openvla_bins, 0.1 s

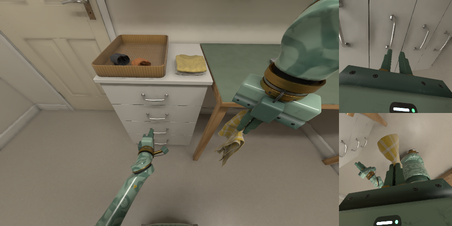R 189 36 286, 0 64 77, 77 49 -41, 3. L -97 111 619, 3 -49 87, -2 87 49, 19. Base. Head 0 50. Camera 1110, 0 -64 -77

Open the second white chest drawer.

128 128 128 128 128 128 12 128 124 136 130 128 128 81 128 128 128 128 128
